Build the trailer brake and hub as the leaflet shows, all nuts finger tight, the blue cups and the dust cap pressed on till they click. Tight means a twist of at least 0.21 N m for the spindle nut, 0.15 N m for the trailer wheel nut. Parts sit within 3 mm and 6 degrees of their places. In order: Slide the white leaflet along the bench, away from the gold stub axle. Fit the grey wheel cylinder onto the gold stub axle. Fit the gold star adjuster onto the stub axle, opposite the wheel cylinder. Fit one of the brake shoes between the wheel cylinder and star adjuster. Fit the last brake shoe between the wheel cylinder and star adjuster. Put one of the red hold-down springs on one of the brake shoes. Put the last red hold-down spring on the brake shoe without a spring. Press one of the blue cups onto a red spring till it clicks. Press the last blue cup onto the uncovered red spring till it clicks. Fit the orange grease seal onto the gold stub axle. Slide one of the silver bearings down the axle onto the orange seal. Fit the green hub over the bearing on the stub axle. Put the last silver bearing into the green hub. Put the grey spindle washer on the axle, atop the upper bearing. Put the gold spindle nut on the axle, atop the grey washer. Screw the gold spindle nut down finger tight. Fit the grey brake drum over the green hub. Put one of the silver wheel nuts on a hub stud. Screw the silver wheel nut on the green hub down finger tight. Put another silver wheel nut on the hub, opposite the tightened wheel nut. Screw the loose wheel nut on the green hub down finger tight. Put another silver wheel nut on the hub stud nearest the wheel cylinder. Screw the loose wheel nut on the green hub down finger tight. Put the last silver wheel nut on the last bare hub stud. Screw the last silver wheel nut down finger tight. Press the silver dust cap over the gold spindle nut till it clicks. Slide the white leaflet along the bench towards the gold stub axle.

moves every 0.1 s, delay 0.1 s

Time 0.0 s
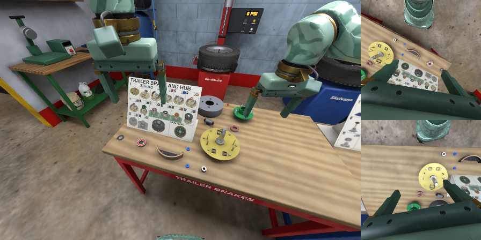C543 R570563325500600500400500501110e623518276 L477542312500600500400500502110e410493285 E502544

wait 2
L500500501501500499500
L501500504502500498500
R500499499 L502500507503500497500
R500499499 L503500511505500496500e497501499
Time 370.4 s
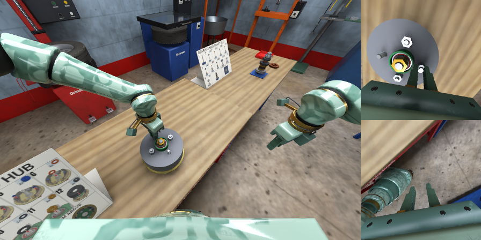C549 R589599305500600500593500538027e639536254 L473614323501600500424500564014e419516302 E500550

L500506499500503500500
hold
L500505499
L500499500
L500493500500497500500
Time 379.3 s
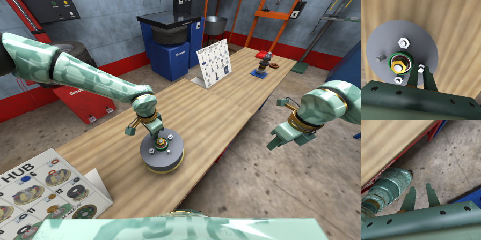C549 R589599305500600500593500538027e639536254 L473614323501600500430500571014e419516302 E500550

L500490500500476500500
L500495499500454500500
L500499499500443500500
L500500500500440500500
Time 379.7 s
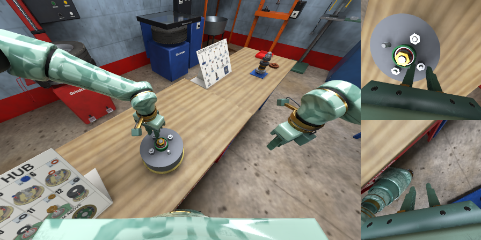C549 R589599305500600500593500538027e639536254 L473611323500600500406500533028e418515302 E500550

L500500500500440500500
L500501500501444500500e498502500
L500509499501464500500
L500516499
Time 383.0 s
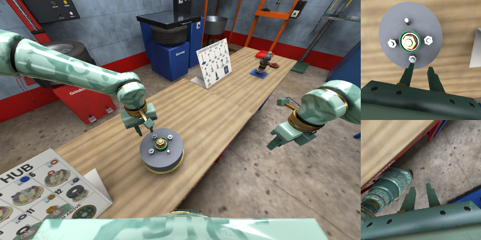C549 R589599305500600500593500538027e639536254 L464603320500600499412500453035e410511297 E500550

L447490487497466500500e446514465
L447489487497466501500e451513461
L447489487497466501500e457515459
L447489486497466502500e461515456
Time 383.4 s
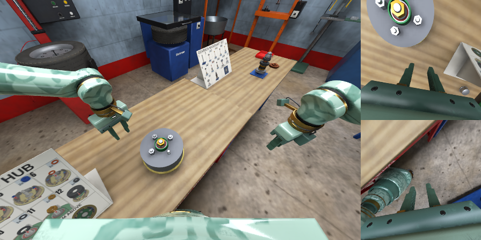C549 R589599305500600500593500538027e639536254 L445599316502600496440498420035e388517282 E500550

L447489487497465502500e466517455
L447491486497465503500e471518455
L446493486497466503500e477519457
L446497487496466503500e481520459
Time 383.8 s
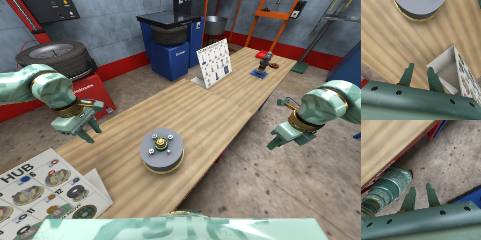C549 R589599305500600500593500538027e639536254 L423595310503600493486494401035e373524262 E500550

L445499487496465503500
L445501487496465504500
L446506486496466504500
L447512486496467504500
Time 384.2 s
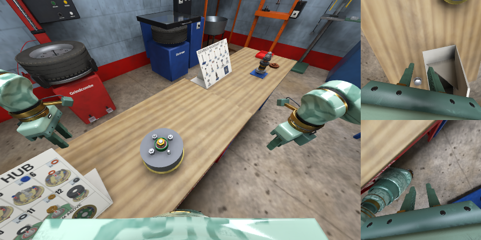C549 R589599305500600500593500538027e639536254 L398595303505599489542488410035e366532245 E500550

L449519487496468505500
L451524488497469505500
L451525488497470505500
L451525488496470505500
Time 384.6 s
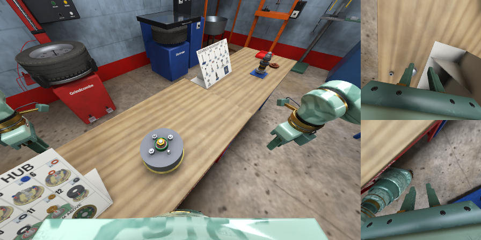C549 R589599305500600500593500538027e639536254 L377603298506599487578487439035e365538235 E500550

L451525488496470505500
L451525488497470506500
L451525488497470506500
L451525488497470506500
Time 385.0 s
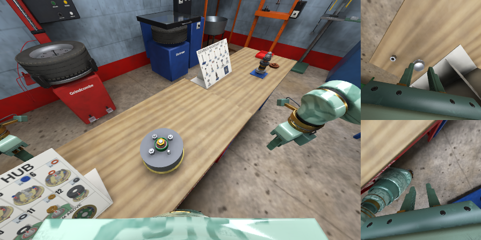C549 R589599305500600500593500538027e639536254 L359612293506598484596489474035e365539233 E500550

L451525488496470506500
L453525489496471506500
L462524492498477506500e505506523
L473522494499484505500e504510519
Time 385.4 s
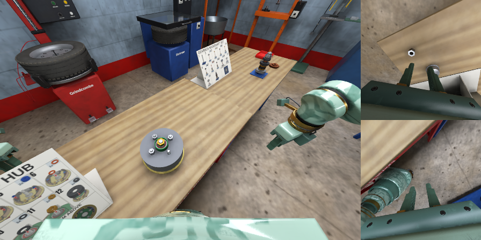C549 R589599305500600500593500538027e640536254 L338625288508598480597497523035e366539241 E500550

L486515496499492503500
hold
hold
hold
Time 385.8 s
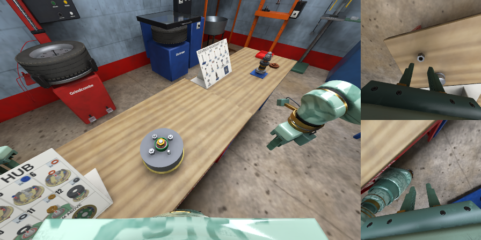C549 R589599305500600500593500538027e639536254 L333630286507598480594500533035e367541247 E500550

hold
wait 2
L500500501
hold
hold
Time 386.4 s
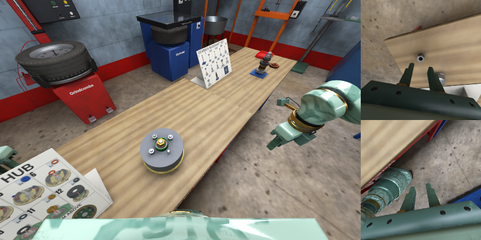C549 R589599305500600500593500538027e639536254 L332630287507598480595500532035e367541247 E500550

hold
L498511499
L497522499
L497524500501501500500
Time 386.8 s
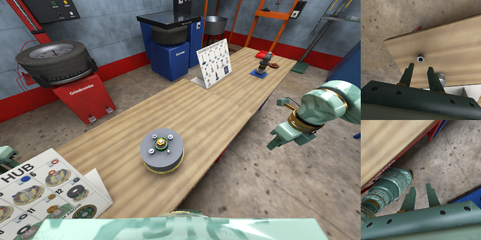C549 R589599305500600500593500538027e639536254 L332632287507598480595500533035e367542248 E500550

L499520500
L500512499
hold
hold
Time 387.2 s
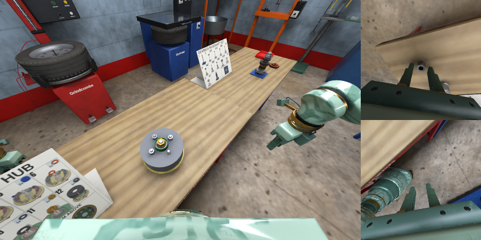C549 R589599305500600500593500538027e639536254 L332640287507598481595500532035e369547253 E500550

L500499500500500500465
hold
hold
hold
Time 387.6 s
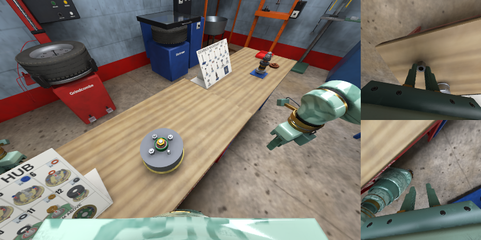C549 R589599305500600500593500538027e639536254 L332640287507598481595500532020e369547253 E500550

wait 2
L505483501500499500500
L512467501
L524460502500499500500
L535462503500498499500
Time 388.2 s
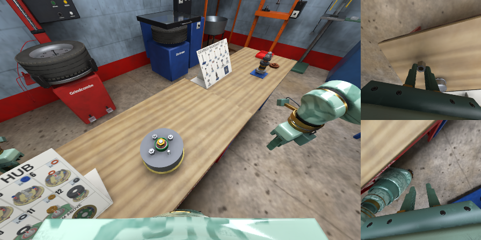C549 R589599305500600500593500538027e640536254 L334634287507598481595500532020e367542247 E500550

L540463504500497499500
L541463504
L542463504499498499500
L542463503499497499500
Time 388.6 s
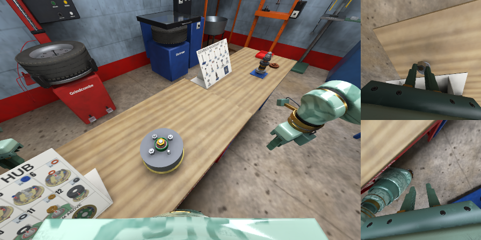C549 R589599305500600500593500538027e639536254 L349618289507598482594500535020e365539234 E500550

L541463504
L541464504499498499500
L541464504499498499500
L542463504499497499500
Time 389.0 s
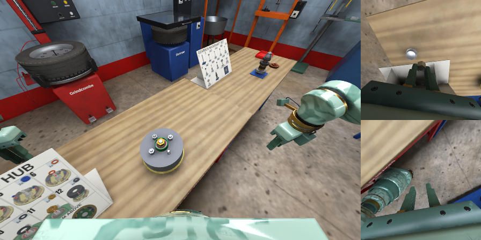C549 R589599305500600500593500538027e639536254 L366602291507598482593500538020e365538229 E500550

L542463504
L542463504500498499500
L542463504500498499500
L542463504499498499500
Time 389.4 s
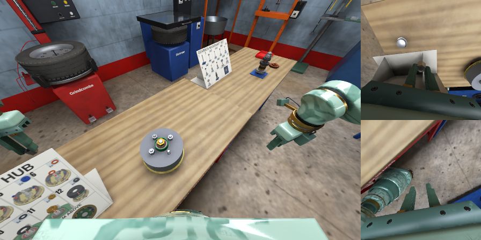C549 R589599305500600500593500538027e639536254 L383587293508598482591500541020e365536231 E500550

L542464504499498499500
L544467504499497499500
L548479504e505489529
Re501498500 L552493505499498500500e507488531
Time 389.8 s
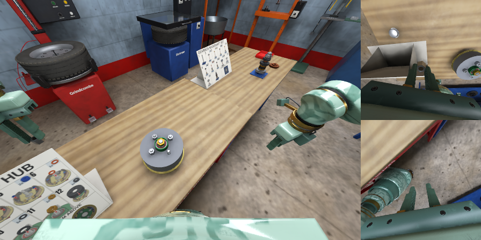C549 R589599305500600500593500538027e639536254 L398573294509598482590500543020e366533240 E500550

L553506505500497499500e508491532
L553515505500497499500
L553519504500497499500
L553520504500497499500
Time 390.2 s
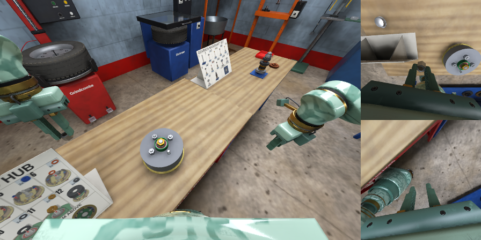C549 R589599305500600500593500538027e639535254 L422573297509598482588501547020e369530254 E500550

L552520504500497498500
L552519504500497498500
L553519504500497499500
L553520504500498499500e530509541
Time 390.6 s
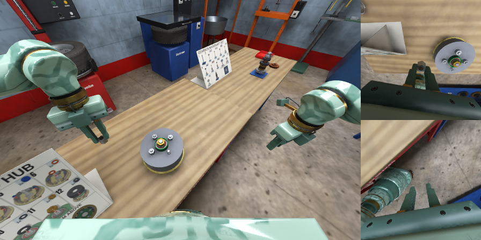C549 R589599305500600500593500538027e639535254 L444581299510598482586501551020e377532271 E500550

L553520505500498499500
L552520504500497499500
L552520504500497499500
L552520504501497499500
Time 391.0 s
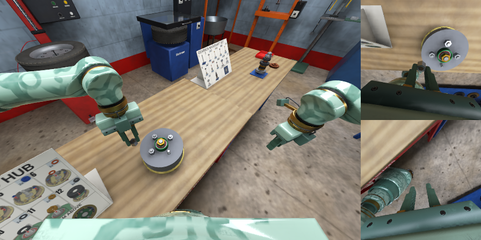C549 R589599305500600500593500538027e639535254 L463589301510598482585501553020e391536289 E500550

L552521504500497499500
L549523503500498499500
L534527502
L518529500500499499500
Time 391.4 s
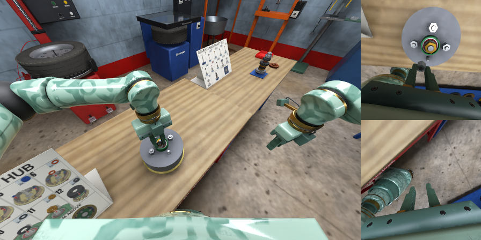C549 R589599305500600500593500538027e639535254 L486599304511598482582501557020e409544300 E500550

L507520499
L502508499
hold
hold
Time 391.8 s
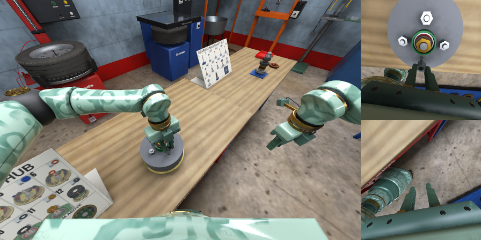C549 R589599305500600500593500538027e639536254 L491607304512598483582500558020e413549301 E500550

hold
hold
hold
L500499498
hold
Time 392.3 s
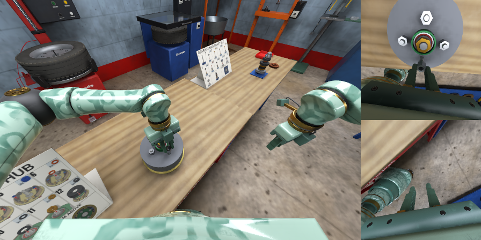C549 R589599305500600500593500538027e639536254 L491607304512598483582500558020e413549301 E500550

hold
L500500500
hold
L500501500
L499502501
L499505501500500501500
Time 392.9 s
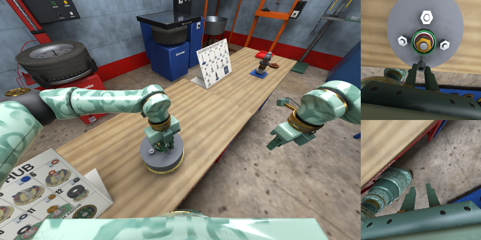C549 R589599305500600500593500538027e639536254 L491607304512598483582500558020e413549301 E500550

L500509500
L500512500
L500513500
L500511500
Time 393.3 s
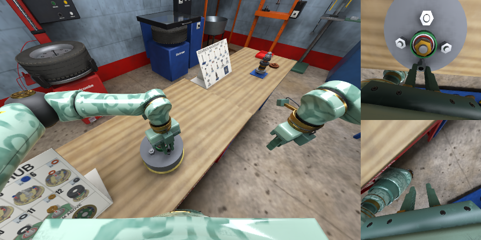C549 R589599305500600500593500538027e639536254 L491611304511598482582501558020e414551301 E500550

hold
L500501499
hold
hold
L500500499500500500510
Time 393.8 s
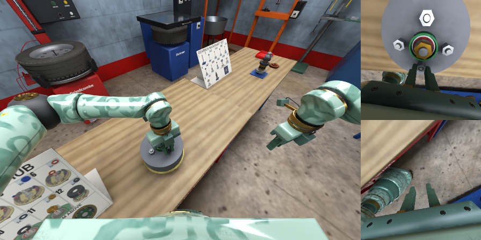C549 R589599305500600500593500538027e639536254 L491613304511598482582501558020e414552301 E500550

L500500499500500500506
hold
L500500500
L499498500503500501500
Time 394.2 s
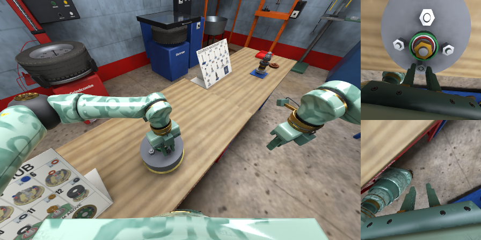C549 R589599305500600500593500538027e639536254 L491614304511598482582501558026e414552301 E500550

L499496501509500505500
L499494501512500507500
L500494501512500508500
L499496500508487506488
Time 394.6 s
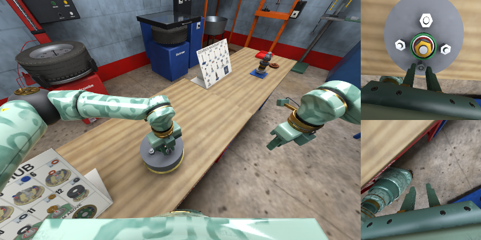C549 R589599305500600500593500538027e639535254 L491612305506600493582500558026e416549303 E500550

L499498500503464503500
L500500499501447501500
L500501499500441500500
L500500499500440500500
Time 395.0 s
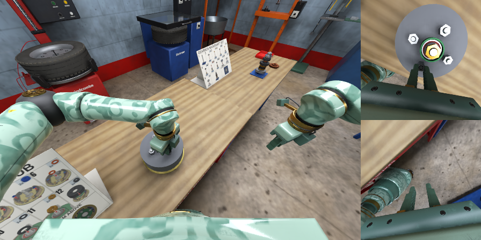C549 R589599305500600500593500538027e639536254 L491612305500600500539500592014e418551303 E500550

L500500499500441500500
L500503499500454500500
L500508500500477500500
L500509500500506500500
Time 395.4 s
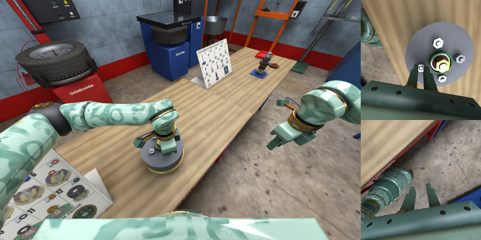C549 R589599305500600500593500538027e639536254 L491612305500600500466500594014e418559301 E500550

L500507500500535500500
L500507500500552500500
L500507500500558501500
L500507500500559501500
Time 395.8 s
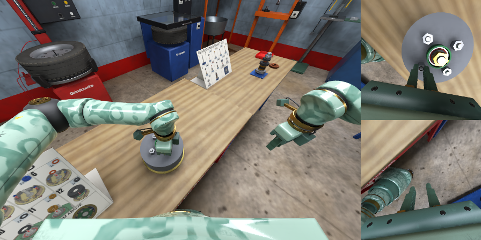C549 R589600306500600500593500538027e640536254 L491613305500600500516499599014e418556302 E500550

L500507500499559500500
L500507500499558500500
L501507500500558501500
L501507500500559501500
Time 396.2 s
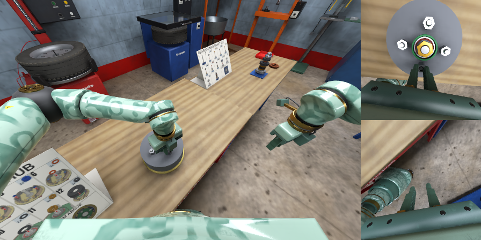C549 R589599306500600500593500538027e640536254 L491613305500600500584500554014e419548304 E500550

L501507499500559500500
L501507499499559500500
L501507499499559500500
L501507499500558500500
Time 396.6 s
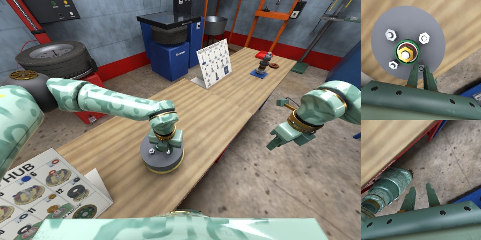C549 R589599306500600500593500538027e640536254 L491613305500600500596500473014e420541305 E500550

L501507499500558500500
L501507499500559501500
L501507499500559501500
L500507499500558500500
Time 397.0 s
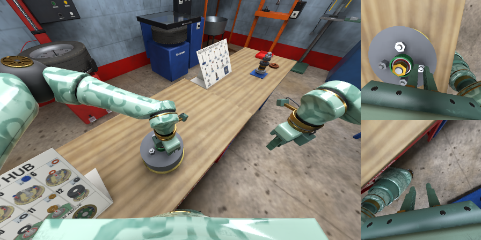C549 R589599306500600500593500538027e639536254 L491613305500600500544500410013e423534306 E500550

L500507499500558500500
L500507498500559500500
L500507499499559500500
L500507499499558501500
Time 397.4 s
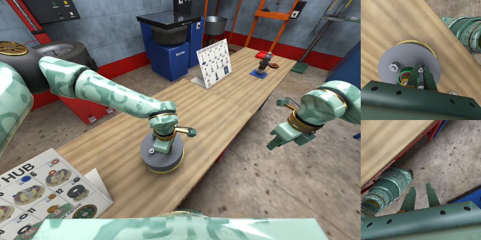C549 R589599306500600500593500538027e639536254 L491613305500600500463500407014e425527306 E500550

L500507499500558501500
L500507499500559500500
L499507499500559500500
L499507499500558500500
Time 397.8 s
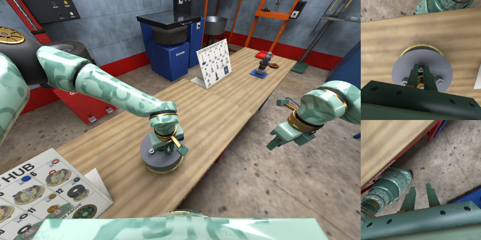C549 R589599306500600500593500538027e639536254 L491613305500600500406500465014e429522306 E500550

L499507499500558500500
L500507499499558500500
L500507500499558500500
L500507500500559500500
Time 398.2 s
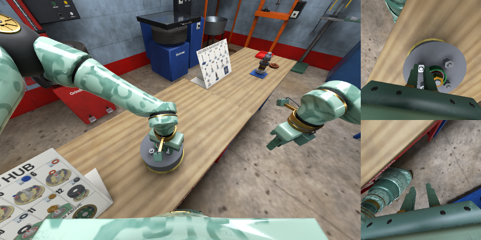C549 R589599306500600500593500538027e639536254 L491613305500600500411500546014e431517306 E500550

L500507500500559500500
L500506500500546500500
L500506500500523500500
hold
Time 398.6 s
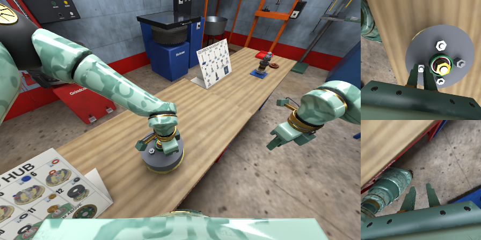C549 R589599306500600500593500538027e639536254 L491613305500600500463500593014e434514305 E500550

L501506500499502500500
hold
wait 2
L500500500
L500495500500497499500
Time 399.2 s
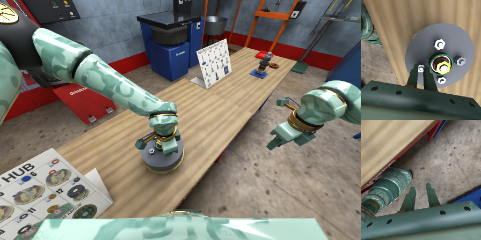C549 R589599306500600500593500538027e639536254 L491613305499600500465500594014e434514305 E500550

L500494500500477499500
L500497499500456499500
L500499499500445500500
L500500500500443500500
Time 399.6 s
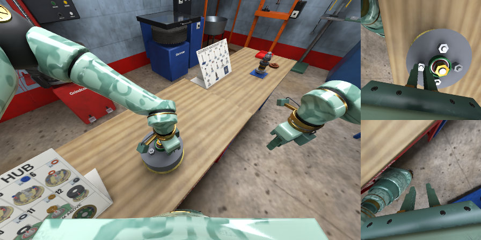C549 R589599305500600500593500538027e639535254 L491612305500600500437500577014e432514305 E500550

L500500501500443500500
L500500500500443499500
L500500500500443500500e496505501
L500500499500443500500
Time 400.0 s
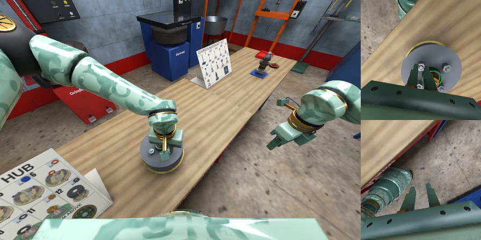C549 R589599305500600500593500538027e639535254 L491612305500600500401500515014e430517305 E500550

L501500500500443500500
L500500500500443499500
L499500500500443499500
L499500500500443500500
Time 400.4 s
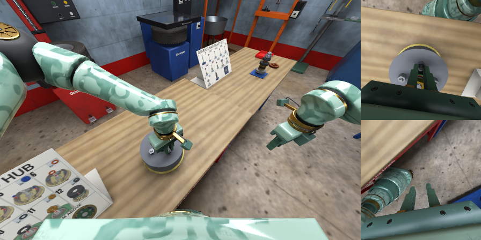C549 R589600305500600500593500538027e639536254 L491612305500600500430500429014e428521306 E500550

L500499500500443500500
L500499500501443500500
L500500500501443500500
L500500500500443500500
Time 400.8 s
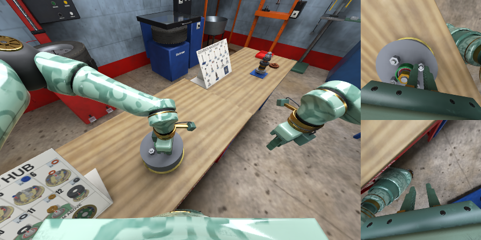C549 R589600305500600500593500538027e639536254 L491611305500600500506500400014e425526306 E500550

L500500499500443500500
L500500499500444500500
L499500500500444500500
L499500500500443500500
